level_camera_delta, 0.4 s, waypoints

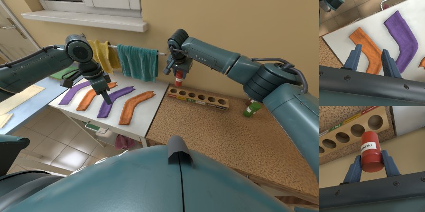R 112 334 505, 21 91 35, -86 0 50, 41. L -233 337 330, 0 100 0, -60 0 80, 43. Base. Camera 1271, 0 76 65, 100 0 0

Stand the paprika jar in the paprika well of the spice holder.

R479539510501498501496 L500500500 B500500500
